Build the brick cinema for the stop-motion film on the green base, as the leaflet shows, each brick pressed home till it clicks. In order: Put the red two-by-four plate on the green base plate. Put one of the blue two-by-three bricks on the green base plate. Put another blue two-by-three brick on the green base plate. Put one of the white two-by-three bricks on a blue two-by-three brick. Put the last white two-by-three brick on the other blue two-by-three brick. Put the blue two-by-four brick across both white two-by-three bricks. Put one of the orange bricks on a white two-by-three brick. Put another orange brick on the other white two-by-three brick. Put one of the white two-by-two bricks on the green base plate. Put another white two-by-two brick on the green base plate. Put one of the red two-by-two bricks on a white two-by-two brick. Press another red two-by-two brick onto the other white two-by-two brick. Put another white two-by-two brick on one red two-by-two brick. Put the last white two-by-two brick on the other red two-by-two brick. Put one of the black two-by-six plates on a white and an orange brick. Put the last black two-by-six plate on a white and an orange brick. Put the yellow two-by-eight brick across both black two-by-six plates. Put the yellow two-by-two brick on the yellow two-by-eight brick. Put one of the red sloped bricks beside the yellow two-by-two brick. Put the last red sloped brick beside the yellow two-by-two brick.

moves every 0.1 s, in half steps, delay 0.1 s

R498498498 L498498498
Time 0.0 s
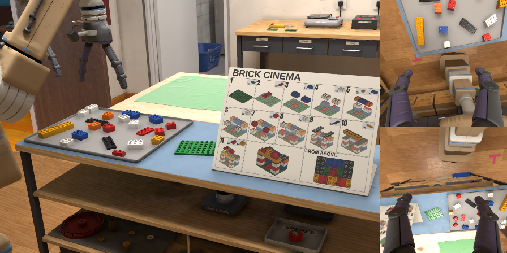C520 R440572540500600500419500558126t500426646i500574647e447496483 L381579603500600500582500442126t500575646i500426647e330505578

R498494498e503502508 L498494498
R498482498e511500513 L496482498e504486498
R498466498e515490515 L496466498e502470496
R498454498e513480517 L498454496e505458492
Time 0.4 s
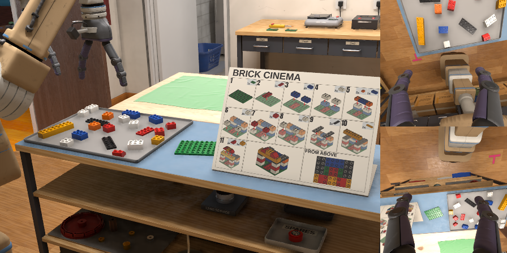C520 R440568540500600500419500558126t500426646i500574647e449495485 L381576604500600500581500442126t500575646i500426647e330502578

R498446496e507474517 L498446496e507454489
R498446496e503468512 L498446498e507456491
R496454498e499464508 L498452498e506460497
R498458498e497462508 L496456498e506460499
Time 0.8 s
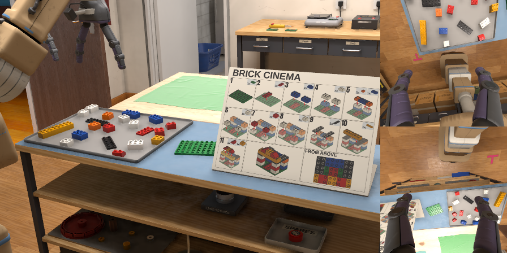C520 R440558540500600500419500558126t500426646i500574647e450488486 L381565603500600500581500442126t500575646i500426647e331491576

R498454498e496458506 L496454498e506458497
R498454498e496458504 L498456498e506458497
R498456498e498460504 L498458496e504460498
R498458498e497462506 L498458496e504460498
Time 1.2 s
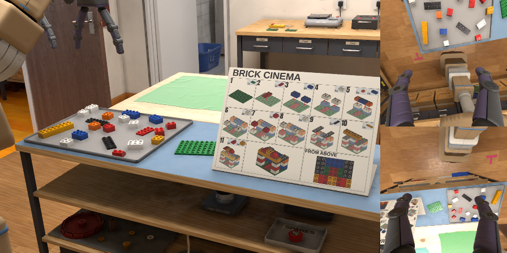C520 R440549540500600500419500558126t500426646i500574647e450479486 L381556603500600500582500442126t500575646i500426647e331482575

R498462498e501462506 L498460498e504460500
R498476498e505472506 L496474498e504470504
Le502488504
R496496498
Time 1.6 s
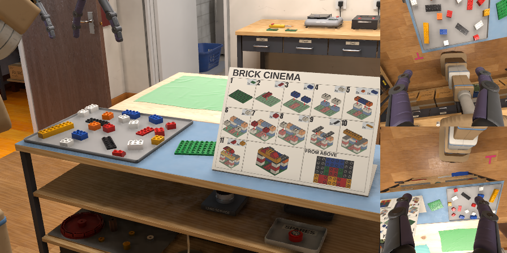C520 R440544540500600500419500558126t500426646i500574647e451473487 L381550603500600500582500442126t500575646i500426647e330475576

L498498498
hold
hold
R498498496 B500500499
B503499493
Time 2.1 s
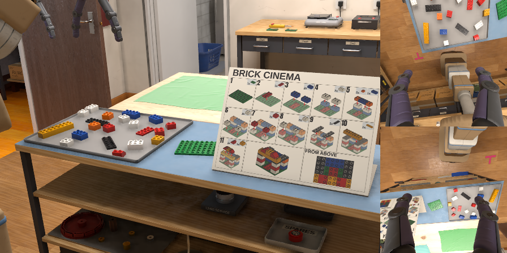C520 R440543540500600500419500558126t500426646i500574647e451473486 L381551603500600500581500442126t500575646i500426647e330475576

B506497484
B510495473
B514493463
B517492455
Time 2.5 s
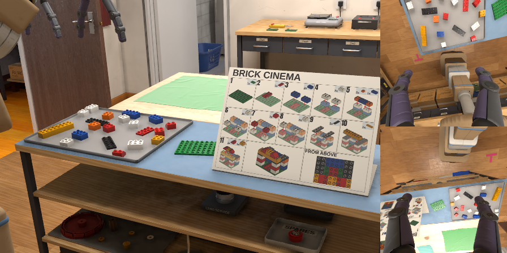C520 R446543536500600500422500563126t500426646i500574647e455473481 L391551603500600500578500437126t500575646i500426647e342475579

B520490446
B522488438
B525487431
B527486427
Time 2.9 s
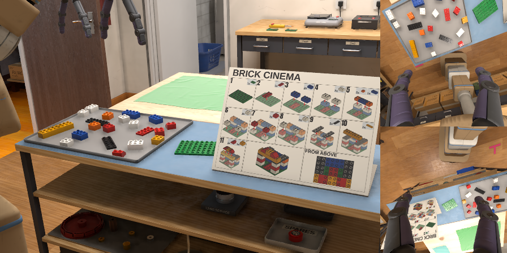C520 R462543524500600500434500575126t500426646i500574647e462473467 L419551599500600500566500425126t500575646i500426647e368475584

B528485424
B530484419
B530484418
B529484420
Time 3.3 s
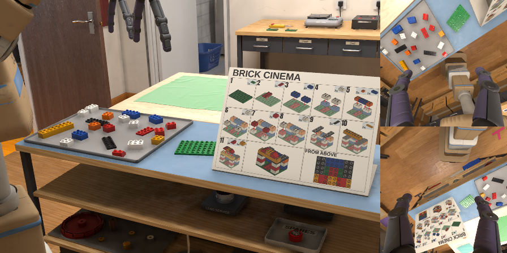C520 R481543504500600500453500588126t500426646i500574647e467473448 L456551587500600500547500412126t500575646i500426647e402475584

B529484420
B528486424
B526487428
B524487434
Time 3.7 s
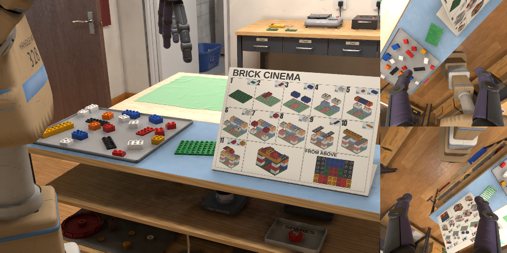C520 R493543479500600500475500597126t500426646i500574647e467473429 L489550565499600500526500403126t500575646i500426647e435475576

B522488440
B519490448
B516492458
B512494468
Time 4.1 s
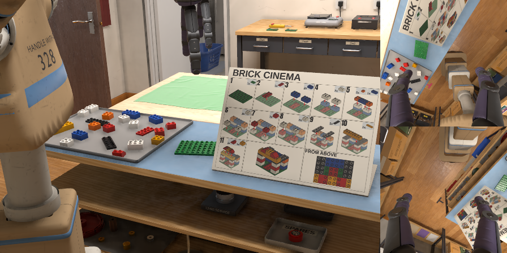C520 R499544459500600500491500600126t500426646i500574647e465473415 L509550545499600500509500400126t500575646i500426647e457475565

B508496478
B505498488
hold
hold
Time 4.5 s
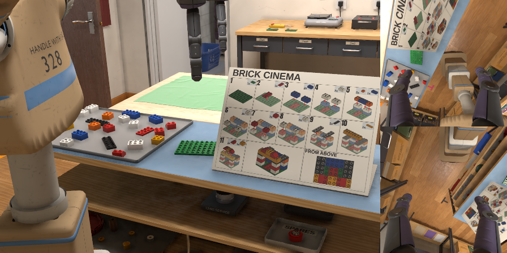C520 R500543452500600500497500600126t500426646i500574647e464473411 L515550538500600500503500400126t500575646i500426647e462475562

hold
hold
hold
hold
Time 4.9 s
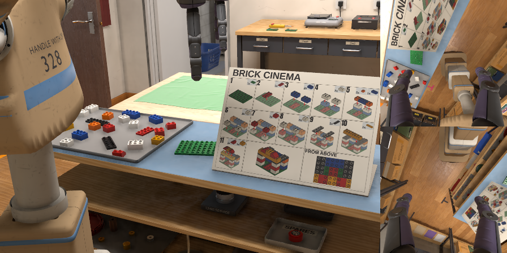C520 R500543453500600500497500600126t500426646i500574647e464473412 L515550538500600500503500400126t500575646i500426647e462475562

hold
hold
hold
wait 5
L487508513t500495500i500506500
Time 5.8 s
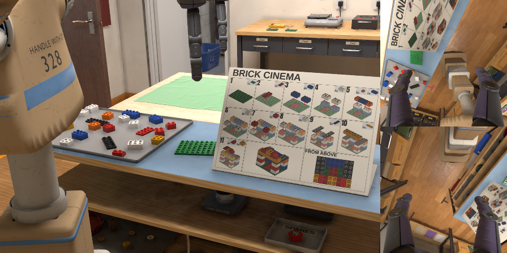C520 R500543453500600500497500600126t500426646i500574647e464473412 L515550538500600500503500400126t500575646i500426647e462475562

L476518528t500488500i500512500
L464530547500494500500t500488500i500512500
L455540558500486500500t500490500i500511500
L450544564500482500500t500493500i500511500
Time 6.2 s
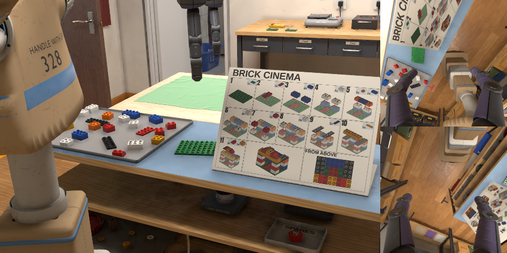C520 R500543453500600500497500600126t500426646i500574647e464473412 L509557547500600500508500400106t500562646i500439647e461476576

L450544564500482500500t500495500i500511500
L451544562500482500500t500495500i500511500
L451544562500482500500t500494499i500511498
L453544562500482502500t500493500i500511494
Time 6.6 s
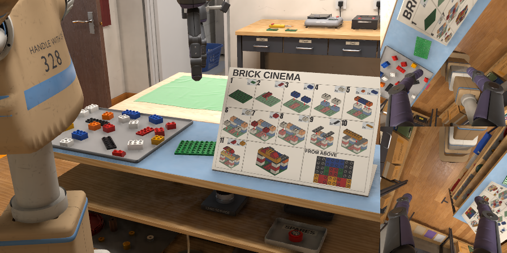C520 R500543453500600500497500600126t500426646i500574647e464473412 L499567560500600500521500402085t500554646i500452647e457480594

L451544562500482502500t500492500i500512489e482542569
L451544562500482500500t500492499i500513486
L451544562502482500500t500492496i500511489
L453544562502482500500t500492493i500510494
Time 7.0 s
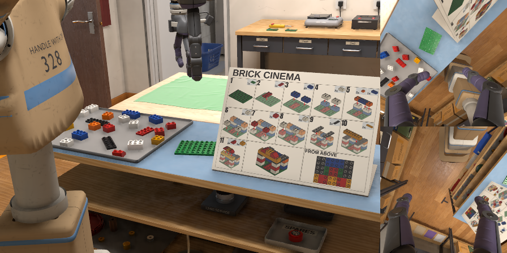C520 R500543453500600500497500600126t500426646i500574647e464473412 L489577574500600499534499406059t500544645i500469633e451488609

L453544560502482500500t500492490i500509498
L453544560500482500500t500488487i500506499
L451544560500482500500t500490491i500505500
L451542560502482500500t500492495i500505500
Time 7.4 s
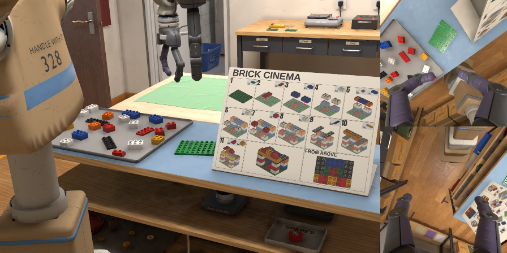C520 R500543453500600500497500600126t500426646i500574647e464473412 L479588588500600499547499412038t500531631i500477631e441498621

L451542560502482500500t500495499e452554542
L453542558502482500500t500495500e448558540
L453542558502482500500t500495500i500501500
L453544560502482500500t500496499i500502499
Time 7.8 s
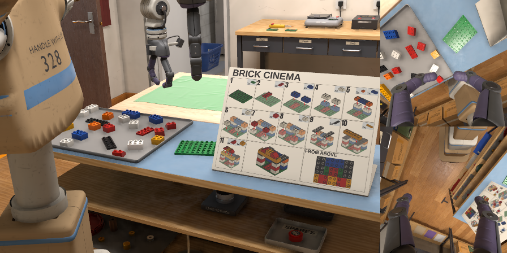C520 R500543453500600500497500600126t500426646i500574647e464473412 L469598601500600499558500419027t500525630i500481631e429510630

L453544560500484500500t500492497i500510495e433570526
L451544560502482500500t500499499i500503499e434568518
L451544562502482500500t500494498i500509496e433554510
L455546558502482500500t500501502i500494503e441538507
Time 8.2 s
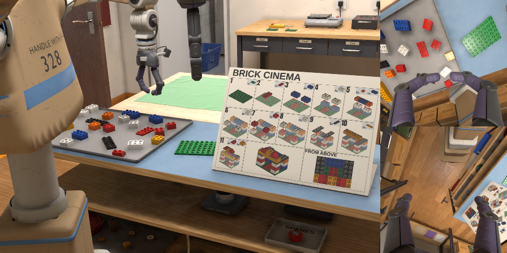C520 R500543453500600500497500600126t500426646i500574647e464473412 L459608615500600499568499427017t500520629i500486628e413524634

Re503500506 L457550555502482500500e454520502
L462562547502482500500e470508501
L469568537502482498500t500501500e488504501
L482564521502486498500
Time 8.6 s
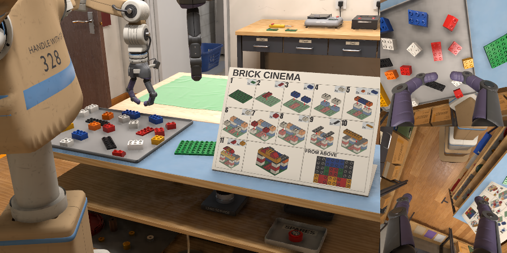C520 R500543453500600500497500600126t500426646i500574647e464473412 L452621625499600499578500437023t500520630i500481631e406527634

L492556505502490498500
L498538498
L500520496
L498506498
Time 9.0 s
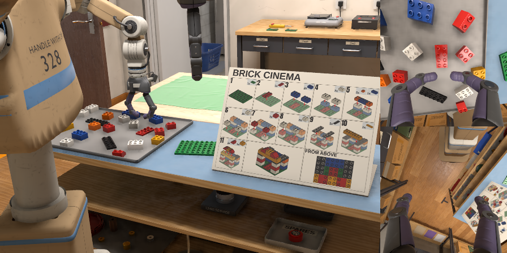C520 R500543453500600500497500600126t500426646i500574647e464473412 L451631626500600500580500441023t500520630i500481631e409528634

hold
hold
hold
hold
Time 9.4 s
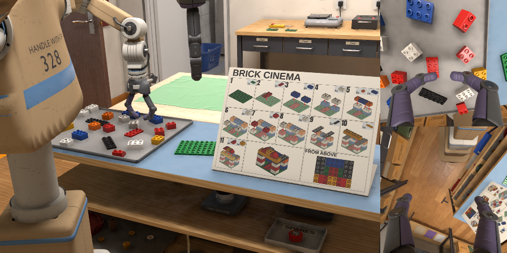C520 R500543453500600500497500600126t500426646i500574647e464473412 L451631626500600500580500441023t500520630i500481631e409528634

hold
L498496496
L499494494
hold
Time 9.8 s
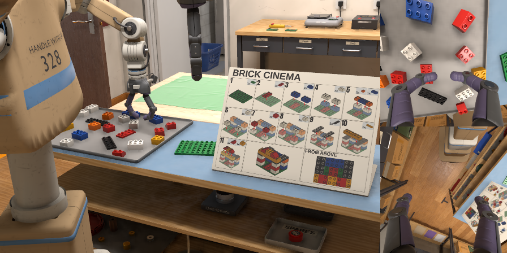C520 R500543453500600500497500600126t500426646i500574647e464473412 L451631626500600500580500440023t500520630i500481631e409528634

hold
L498496498
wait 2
L488500499
L474506500500502500500
L456514502500504500500
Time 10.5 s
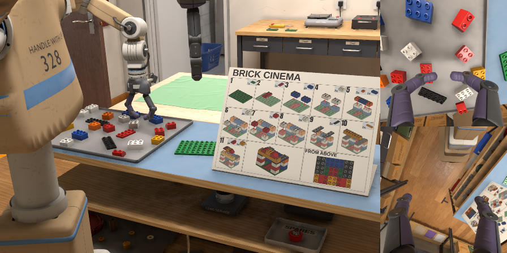C520 R500543453500600500497500600126t500426646i500574647e464473412 L450631626500600500580500440023t500520630i500481631e407528634

L444520503500506500500
L446520503500506500500e474494502
L458514502500506500500
L472508502
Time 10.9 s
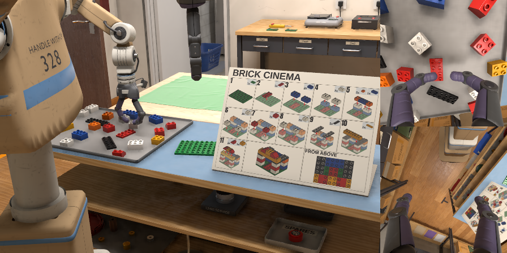C520 R500543453500600500497500600126t500426646i500574647e464473412 L439636627500600500578500437023t500520630i500481631e401527634

L484504501
L488500499
hold
hold
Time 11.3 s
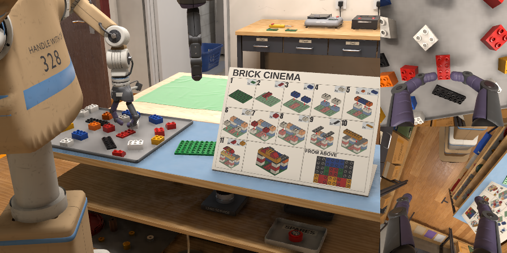C520 R500543453500600500497500600126t500426646i500574647e464473412 L436637628500600500577500436023t500520630i500481631e399527634

hold
L498506498
L498516498500498500500
L498522500
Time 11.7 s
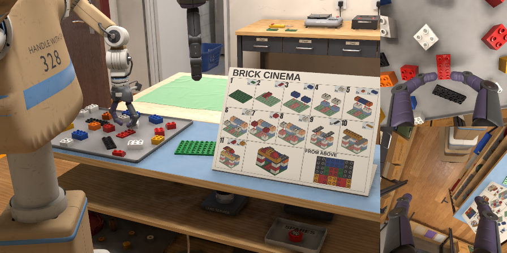C520 R500543453500600500497500600126t500426646i500574647e464473412 L436639627499600500577500436023t500520630i500481631e401527634

L498524498
L496516498
L496508498
hold
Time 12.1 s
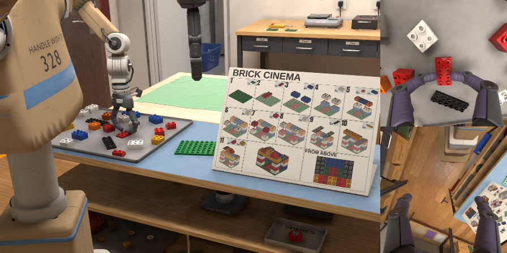C520 R500543453500600500497500600126t500426646i500574647e464473412 L436643628499600500578500437023t500520630i500481631e405528634

hold
hold
Lt500494500i500505500
hold
Lt500498500i500502500
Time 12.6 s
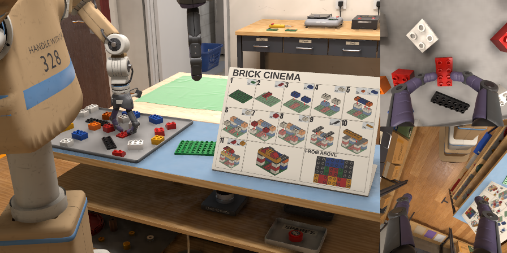C520 R500543453500600500497500600126t500426646i500574647e464473412 L436644628500600500578500437019t500518630i500482631e405528634

Lt500499499i500503498
Lt500497498i500506497
Lt500498498i500504497
L500488496t500498499i500503498
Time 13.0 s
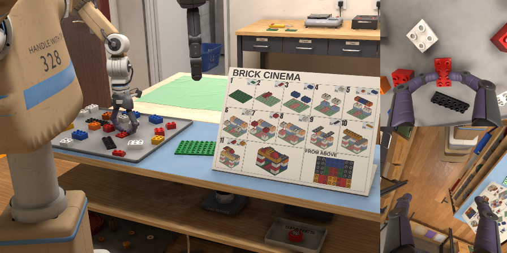C520 R500543453500600500497500600126t500426646i500574647e464473412 L436644628500600500578500437017t500517630i500483631e405528634

L503474494
L519466486500496498500
L545464470500490500500
L566468453500486500500
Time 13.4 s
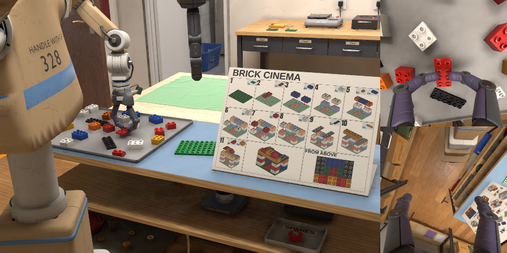C520 R500543453500600500497500600126t500426646i500574647e464473412 L439639626500600500579499439017t500517630i500483630e404527634

L583476443500482500500
L592482438500478500500
L592488436500478502500i500504498
L590490437500478500500t500497498i500505498e601520475
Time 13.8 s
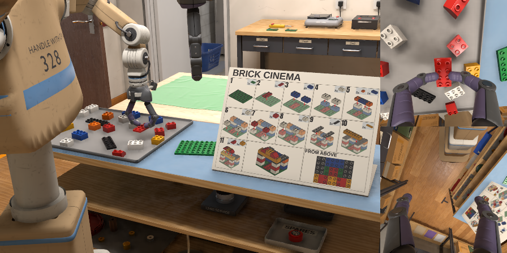C520 R500544453500600500497500600126t500426646i500574647e464473412 L457635614500600500587500451017t500517630i500483630e423529632

L592490438500478500500t500496498i500506497
L590490437500478500500i500507497
L594490438500478500500t500495497
L590496439502478498500
